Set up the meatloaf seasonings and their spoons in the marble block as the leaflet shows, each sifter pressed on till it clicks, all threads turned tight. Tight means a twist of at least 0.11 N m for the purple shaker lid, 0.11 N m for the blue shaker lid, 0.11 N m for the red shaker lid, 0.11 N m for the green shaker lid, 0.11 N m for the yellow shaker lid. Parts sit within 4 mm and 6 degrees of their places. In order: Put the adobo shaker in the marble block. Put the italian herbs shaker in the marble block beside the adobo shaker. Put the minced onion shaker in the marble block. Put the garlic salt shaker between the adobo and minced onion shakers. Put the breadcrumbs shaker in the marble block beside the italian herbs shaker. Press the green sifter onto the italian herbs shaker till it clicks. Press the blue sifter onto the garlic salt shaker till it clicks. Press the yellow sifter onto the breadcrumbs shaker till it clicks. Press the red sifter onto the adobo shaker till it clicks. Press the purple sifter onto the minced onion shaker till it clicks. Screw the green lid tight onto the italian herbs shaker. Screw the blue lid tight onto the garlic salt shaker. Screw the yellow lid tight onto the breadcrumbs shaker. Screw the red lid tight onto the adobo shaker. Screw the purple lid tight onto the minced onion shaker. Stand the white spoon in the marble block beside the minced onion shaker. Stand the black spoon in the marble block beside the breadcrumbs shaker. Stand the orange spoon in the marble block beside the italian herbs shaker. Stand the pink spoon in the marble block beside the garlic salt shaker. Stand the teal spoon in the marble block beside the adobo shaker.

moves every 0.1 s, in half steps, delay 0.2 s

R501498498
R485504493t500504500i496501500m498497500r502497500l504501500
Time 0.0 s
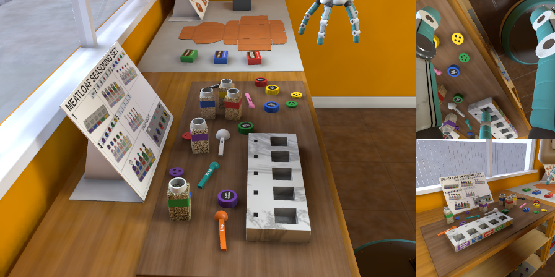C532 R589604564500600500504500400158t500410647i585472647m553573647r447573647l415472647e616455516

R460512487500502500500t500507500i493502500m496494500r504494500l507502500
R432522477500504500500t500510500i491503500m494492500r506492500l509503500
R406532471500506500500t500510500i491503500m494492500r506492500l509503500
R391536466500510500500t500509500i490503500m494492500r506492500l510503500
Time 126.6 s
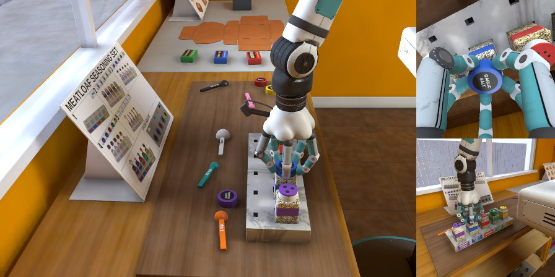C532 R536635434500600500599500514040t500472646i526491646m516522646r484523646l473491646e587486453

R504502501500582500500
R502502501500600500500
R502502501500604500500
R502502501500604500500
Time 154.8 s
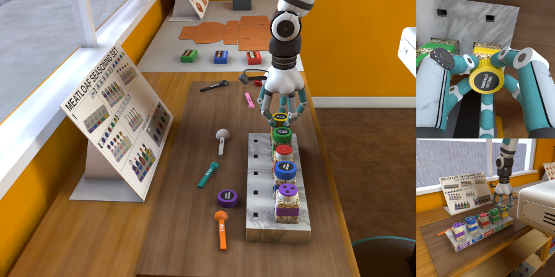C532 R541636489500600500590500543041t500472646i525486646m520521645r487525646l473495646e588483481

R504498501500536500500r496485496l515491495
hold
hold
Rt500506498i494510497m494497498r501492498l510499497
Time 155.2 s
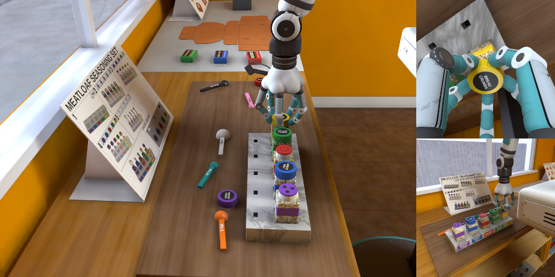C532 R541636489500600500600500501040t500472646i524486646m519521645r486524646l473493646e588483481

Rt500502499i498503499m498500499r500497499l503500499
Rt500499500i501500500m500501500r500501500l500501500
Ri501500500m500501500l499500500
Rt500499500m500501500r499500500
R501500503500502500500t500499500i501500500m500501500r499500500l499499500
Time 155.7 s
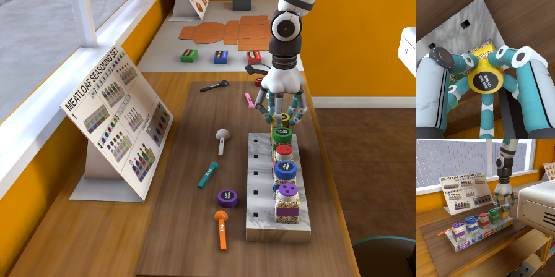C532 R541636489500600500600500501043t500470646i526485646m520522645r485526646l471493647e588483481

Rt500497500i503500500m502503500r498502500l497498500
Rt500493500i509500500m503506501r495504500l493496500
R502498501t500494500i508502500m502506501r495504500l494496499
Ri506503500m500504501r496503500
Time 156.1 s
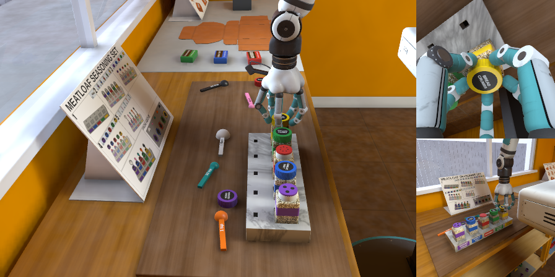C532 R541636489500600500600500500049t500467647i529485646m522525646r483527646l469491647e588483481

Rt500499500m500503500r497501500l497498500
hold
R501492503m500501500l497498501
R501470509500498500500
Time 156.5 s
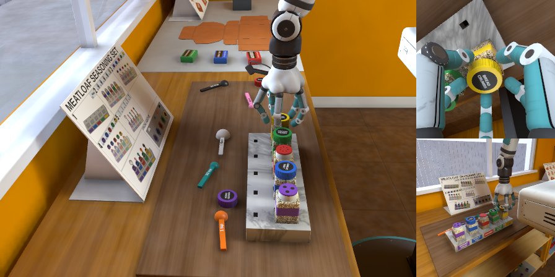C532 R542636489500600500600500500057t500463647i535488646m522529646r479530646l465489646e588483481

R502452524500488500500l500500501
R501450559500464500500l501501500
R501464591500442500500l502501500
R499488603500430500500
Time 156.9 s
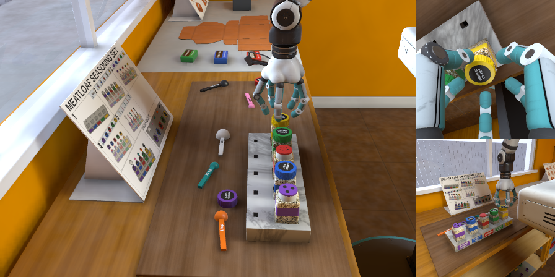C532 R542628495500600500599500513058t500463647i535488646m522530646r478530646l464488647e594479483

R499508603500424500500
R499518599502422501500
R500520593502422501500
R501520591502420501500
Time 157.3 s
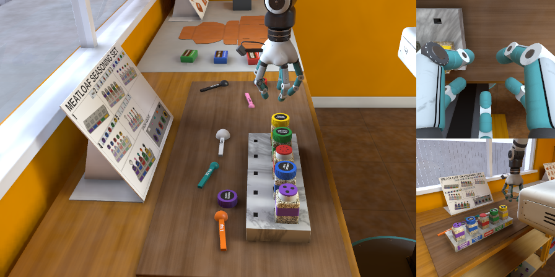C532 R541628517500600499577501563058t500463647i535488646m522530646r478530646l465488647e594482493

R501520591502418501500
R499520590502418501500
R500522589502416501500
R502522589502414501500
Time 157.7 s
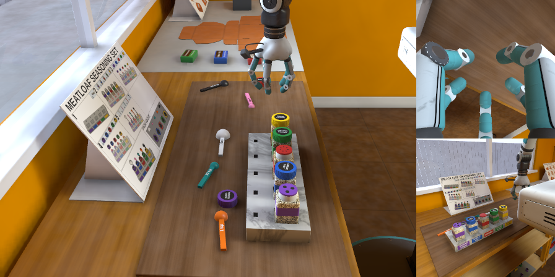C532 R541633538500600499526501596058t500463647i535488646m522530646r478530646l465488647e591488504

R501520591502412501500
R500520593502412501500
R500522593502414501500
R500522595502414501500
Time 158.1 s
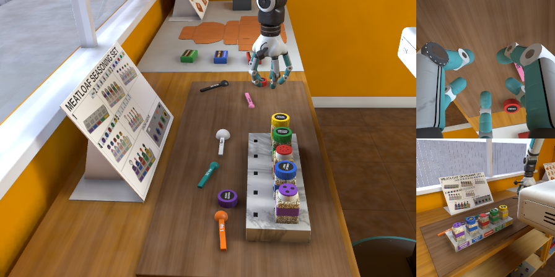C532 R541638558500600500461500592058t500463647i535488646m522530646r478530646l465488647e589496516

R499522599500414500500
R499524603502414501500
R500526608502416501500
R500526608502420501500i500501500
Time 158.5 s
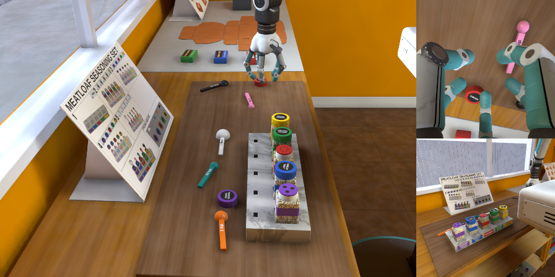C532 R541644580500600499413500549058t500463647i535488646m522530646r478530646l465488647e589508528

R501520591502436501500
R500514570502456501500
R500506538502476501500
R501502511
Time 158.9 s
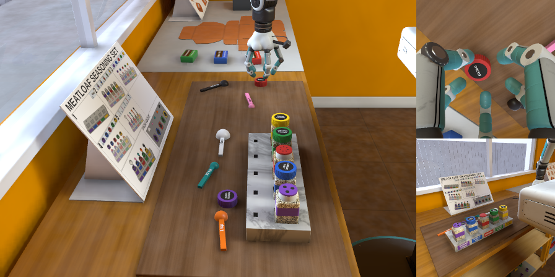C532 R541649601500600499400500503058t500463647i535489646m522530646r478530646l465488647e589522538

hold
R501498498502500501500
hold
R501514496
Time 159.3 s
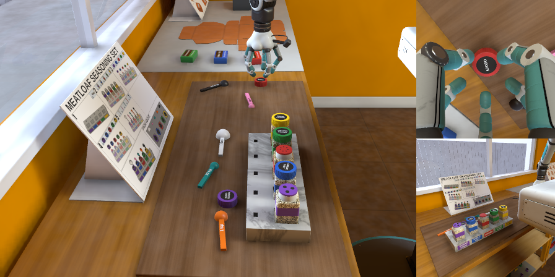C532 R541649603500600500400500499058t500463647i535489646m522530646r478530646l465488647e589524538

R500536494
R500544494
R499538497
R501522498
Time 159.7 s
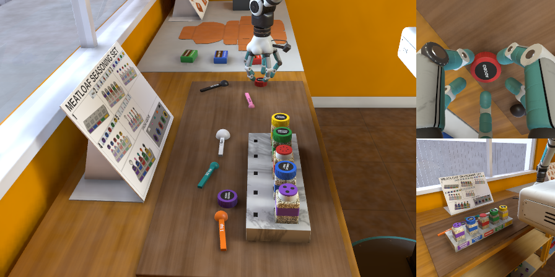C532 R540656602500600500400500499058t500463647i535489646m522530646r478530646l465488647e588528539

hold
hold
hold
hold
hold
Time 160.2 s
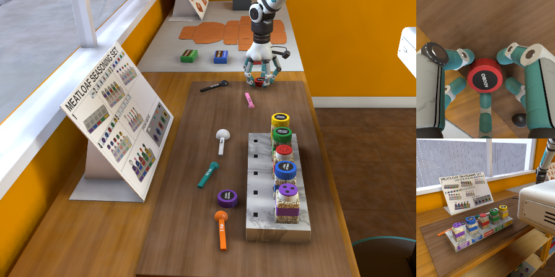C532 R540659602500600500400500499058t500463647i535489646m522530646r478530646l465488647e587530540

R501496496
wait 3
Rt500503500i498501500m498498500r501498500l503501500
Rt500505500i496501500m497497500r503496500l505502500
Rt500505500i496501500m497496500l505502500
Rt500505500i496501500m497496500r503496500l505502500
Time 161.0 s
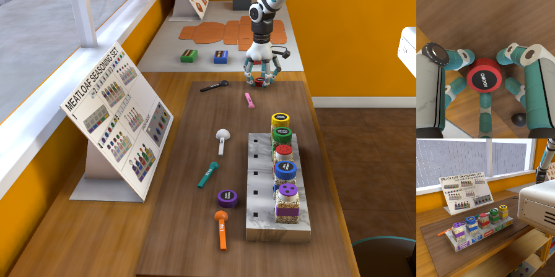C532 R540659602500600500400500499054t500466647i533489646m521528646r479528646l467489647e587530540

Rt500505500i496501500m497496500r503496500l505502500
Ri496501500
Rt500507497i490503496m494491496r506492496l511504495
Rt500515492i480507489m487482489r513482489l522507488
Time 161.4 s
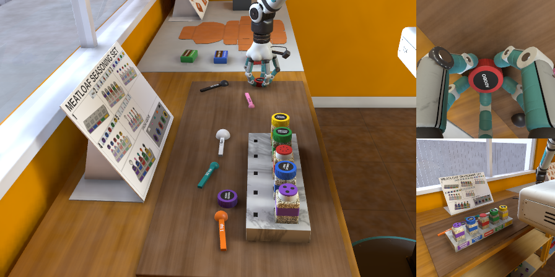C532 R540659602500600500400500499044t500471647i529491646m518524647r482524647l472491647e587530540

R502494488500496500500t500517491i478507488m485480487r514480487l524508486
R503486461500486500500t500513494i482506491m487483490r512483490l520506490
R500476430502472501500i483506493m488484491r511484491l519506491
R501466403502456501500
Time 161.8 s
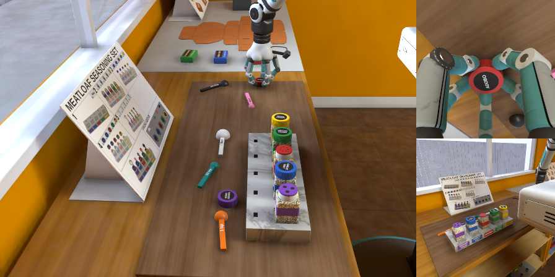C532 R540658598500600500400500495040t500473645i526491645m517523646r483523646l474492646e587527538

R501460384500444500500t500512495i484506492m488485491
R500458374498436499500r511485491l518506491
R502458370498430499500t500511495i485506493m489486492r510485492
R502456370500424500500i486506493r510486492l517505492
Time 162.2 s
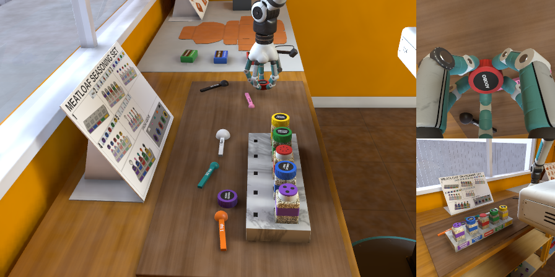C532 R540650574499600501410500456040t500473646i526491645m517523646r483523646l474492646e586510527

R500456369501422498500t500510495m490487492l516505492
R500458369499418497500i487505494m490487493r510487493
R502458370498416499500
R501458372498414499500i486505493m490486492r510486492
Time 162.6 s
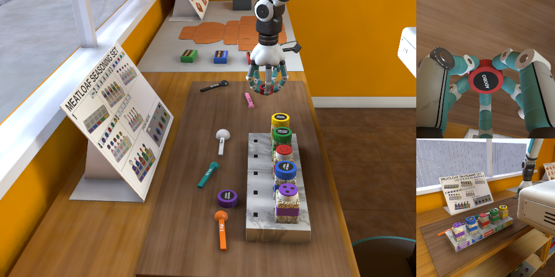C532 R539641545500600501451501413040t500473646i526491645m517523646r483523646l474491646e586495510

R501458372498414499500
R501458372498414499500
R501458372498414499500t500511495i485506493m489486492l517506492
R499458371498414499500
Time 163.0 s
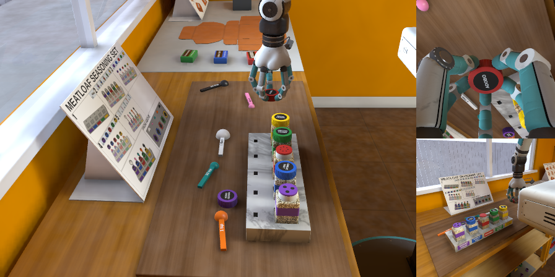C532 R539632517500600501515501401040t500473645i526491645m517523646r483523646l474491646e590484493

R499458371498416499500
R499456371498418499500
R499458371498422499500
R499460371498426499500
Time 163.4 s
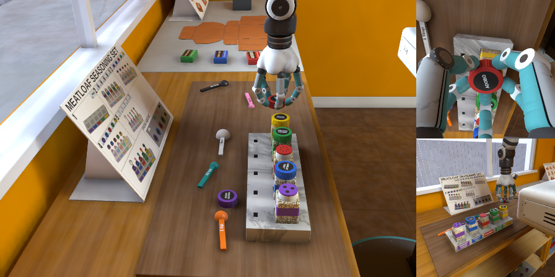C532 R539623488500600501572501430040t500473645i526491645m517523646r483523646l474492646e597477478

R498472373498430499500
R499494377498436499500
R498520398498448499500
R498544438496462499500
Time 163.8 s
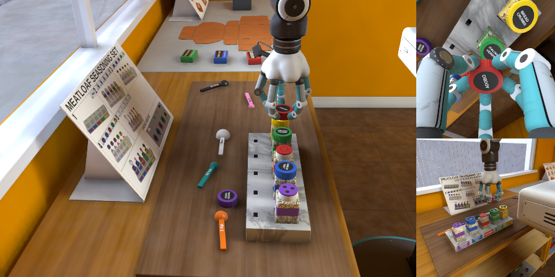C532 R538618460499600502597501477040t500473645i526491645m517523646r483523646l474492646e601475467

R499548472496476499500
R500528494498488499500
hold
hold
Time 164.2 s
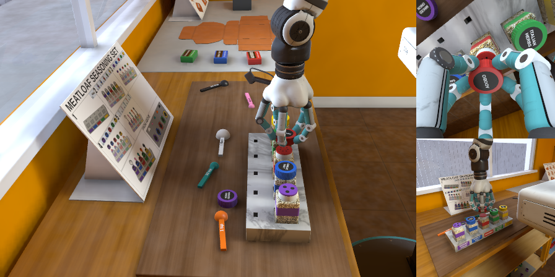C532 R538626451500600501600500498040t500473645i526491645m517523646r483523646l474492646e594479462

hold
hold
hold
R501500504
hold
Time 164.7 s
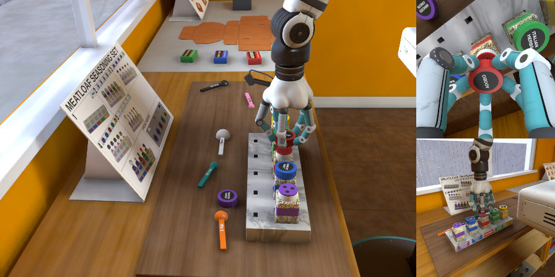C532 R538626451500600500600500498040t500473645i526491645m517523646r483523646l474492646e594479462

hold
hold
R501508503
R501520504
R501526504499500502500
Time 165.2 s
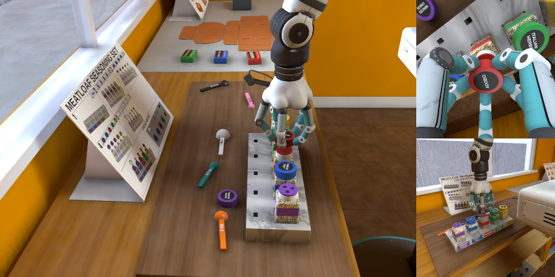C532 R538627451500600500600500498040t500473645i526491645m517523646r483523646l474492646e593480462

R503526503
R504524501
R504520501
R501510503
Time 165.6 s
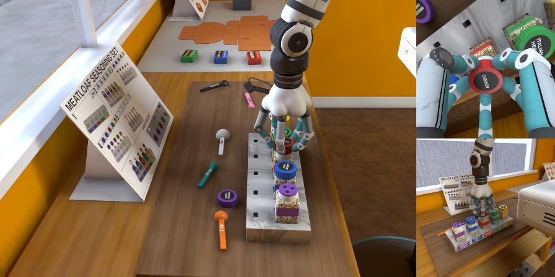C532 R538633452500600500600500498040t500473645i526491645m517523646r483523646l474492646e588483462

R501502503500508500500
R501502503500544500500
R501502503500582500500
R503502503499600502500
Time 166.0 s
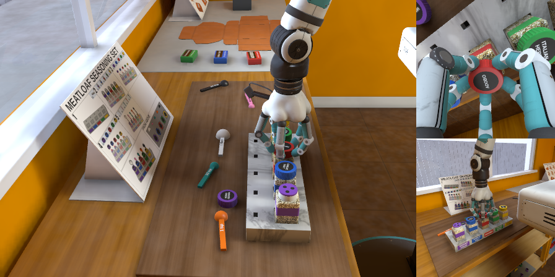C532 R538635452500600500600500491040t500473645i526491645m517523646r483523645l474492646e587483462

R503502503499604502500
R503502503500604500500
R501502503498604499500
R501502503500604500500
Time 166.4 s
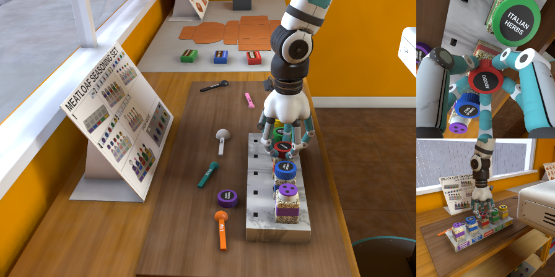C532 R538635452499600500568501426040t500473645i526491645m517523646r483523645l474492646e587483462

R501502503500604500500
R504502501500604500500
R504502501499606502500
R502502501499604502500
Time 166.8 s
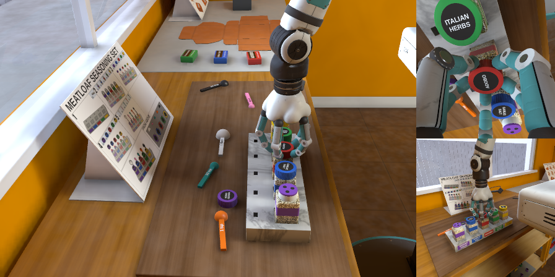C532 R538635452500600500496500400040t500473645i526491645m517523646r483523645l474492646e587484462

R501502503500604500500i486507493m488486492r510485492
R501502503498604499500
R501502503498604499500
R501502503500604500500
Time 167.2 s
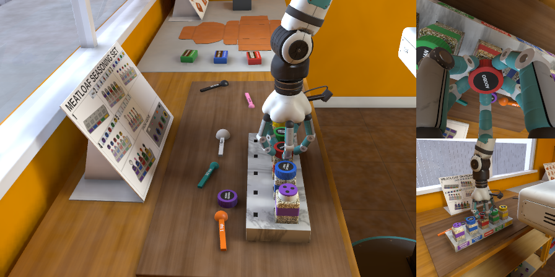C532 R538635452500600500426500432040t500473645i526491645m517523646r483523645l474492646e587484462

R501502503500604500500
R501502503500604500500
R501502503500604500500
R501502503499604502500
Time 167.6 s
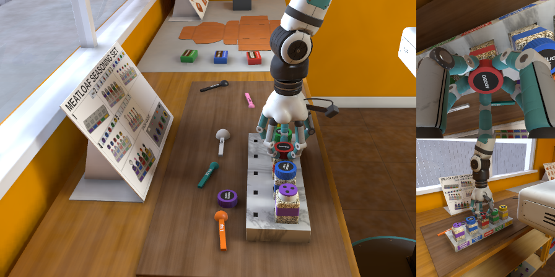C532 R538635452500600500400500504040t500473645i526491645m517523646r483523645l474491646e587484462

R501502503499604502500
R503502503500604500500
R503502503500606500500
R501502503500606500500
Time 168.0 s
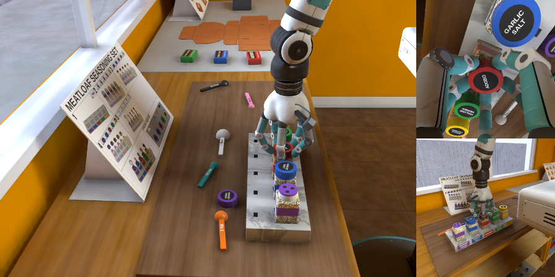C532 R538635452499600500432500573040t500473645i526491645m516523646r483523645l474491646e587484462

R503502503500604500500
R503502503500604500500
R503502503499604502500
R503502503499604502500
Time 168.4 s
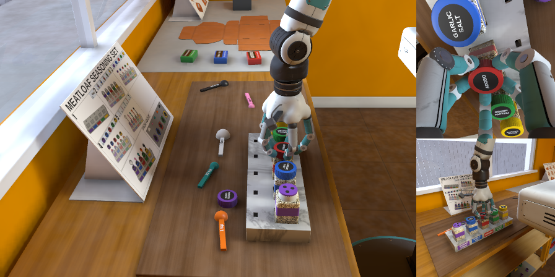C532 R538635452500600500504500600040t500473645i526491645m516523646r483523645l474491646e587484461

R503502503500604500500
R503502503500604500500
R503502503500596500500
R503502503500560500500
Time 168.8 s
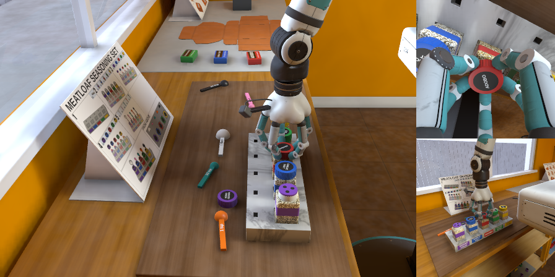C532 R538636452499600500573500568040t500473645i526491645m516523646r483523645l474491646e587484461

R503502503500522500500
hold
hold
Rt500506498i493503497m494493496r506493496l509504496
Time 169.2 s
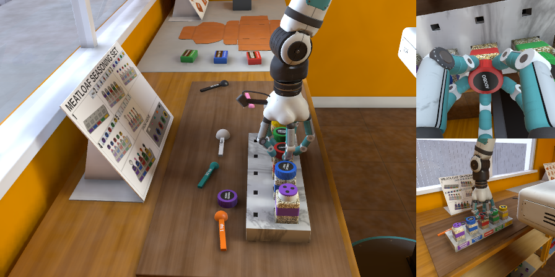C532 R538636452499600500593500537040t500473645i526491645m516523646r483523645l474491646e587484462

Rt500501500i499500500m500499500r500499500l501500500
Rt500499500i501500500m500501500r500501500l499500500
hold
Rt500499500i501500500m500501500r500501500
Rt500499500i501500500m501501500l499500500
Rt500495500i505499500m503504500r497503500l496499500
R504498501i504499500m503503500r497503500
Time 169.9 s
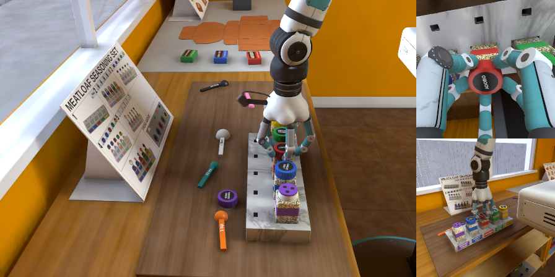C532 R538636452499600500593500537044t500470646i528491646m517525646r482525646l472491646e586484461

Rm502502500r498502500l495499500
Rt500500499i501500500l496499500
R502498501500478500500t500501500
R501498503500436500500l497499500
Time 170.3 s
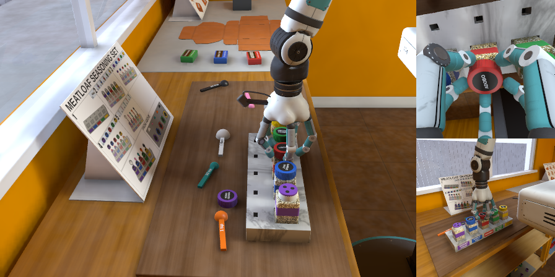C532 R538636452500600500593500537052t500466646i532490646m520528646r479527646l468490646e587484461

R501498503500406500500
R501498503500398500500t500499500
R501500503500398500500m503500501l501500500
R501502503498398499500m505501501
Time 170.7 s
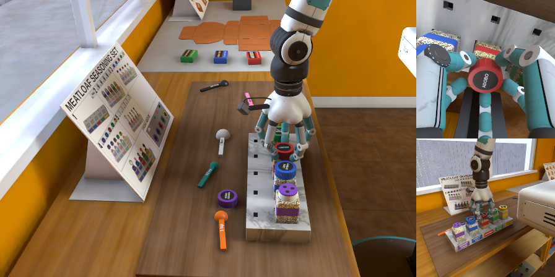C532 R538635452500600501555500584050t500467646i532490646m516527645r479527646l466489646e587484461

R501500503498396499500i501499500r500501500
R502498501500396500500t500499500l500500501
R502498501500398500500t500499501i502499501r500502501
R502498501500398500500t500499501
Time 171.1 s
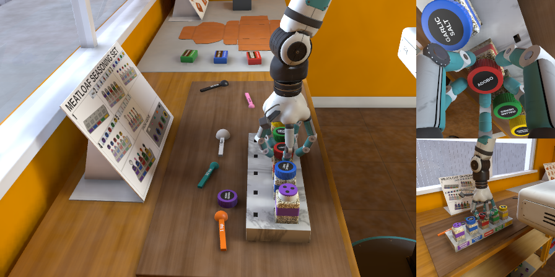C532 R538636452500600500479500598053t500466646i532489646m521528646r479528646l467489646e587484461

R501498503500398500500r500503501
R501502504498396499500m500501500
R501500503498396499500r500504501
R504500501500398500500r500501500
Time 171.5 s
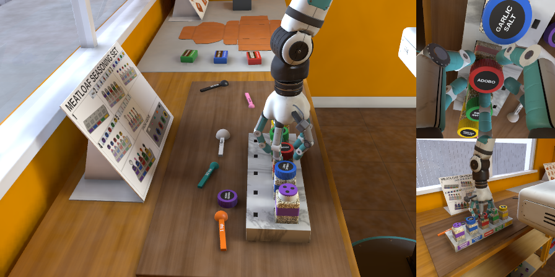C532 R538636452500600500416500555055t500465647i534490647m521528646r479528647l466489647e587484462

R506502502500400500500
R504502501500432500500i501496501
R502498501502472501500i501499500l499500500
Rl498502500
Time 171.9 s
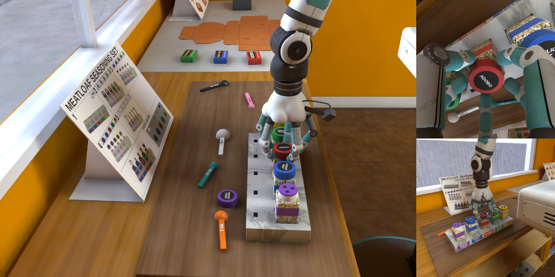C532 R538635452500600500400500491056t500465647i534489647m521529646r479529647l468487647e587484462

R501500503
Rt500502500i499501500r500499500l500502500
Rt500505500i496502500m498497500r502496500l503503500
Rt500505500r503496500
Rt500505500i495501500m497497500r503496500l504503500
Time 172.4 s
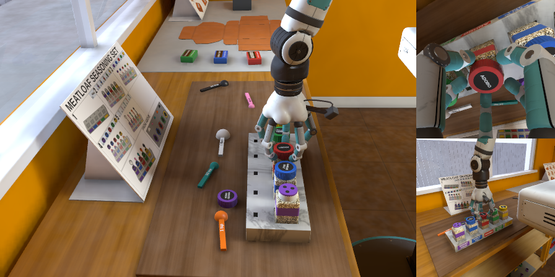C532 R538635452499600501401500488055t500466647i534489647m521529646r479529647l468488646e587484461

Rt500504500i495501500m497497500r503496500l504502500
Ri495501500m498497500r503496500
Rt500501500m498496500
Rt500503498i497501498m499498499r502497498l503501499
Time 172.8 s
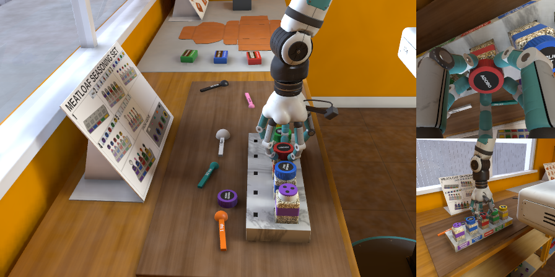C532 R538636452499600501401500488044t500471647i529491647m518525646r482524647l472491646e587484461

Rt500507497i492503496m496495497r505493496l507502497
Rt500510496i488504494m493491495r507490494l512504495
R502498501500504500500
R502498501500536500500r507490495
R501498503498576499500
R501498503497596501500
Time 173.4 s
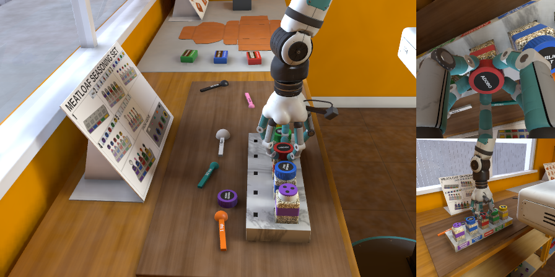C532 R538636452500600501400500493041t500473646i527491646m517524646r483523646l474492646e587484461

R501498503499602502500
R502498501500604500500
R502498501500602500500
R501498503500602500500
